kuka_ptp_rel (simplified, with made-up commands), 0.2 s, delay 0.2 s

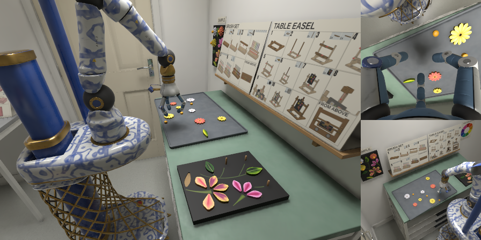R joints -1 4 17 135 -4 41 -19, 345 84 97, 0 -3 -100, 76 65 -1, 55, tips 0 -38 142, 30 17 138, -30 17 138. Torso joints 528. Base. Camera 260 -673 470, 14 86 -49, 98 -20 -6

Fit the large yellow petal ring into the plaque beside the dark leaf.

PTP_REL {A1 -4.86, A2 4.03, A3 1.59, A4 -2.68, A5 -2.67, A6 -0.76, A7 8.29}
GRIP(57.7)
SET_thumb({thumb_x 0.0, thumb_y -0.4, thumb_z -1.3})
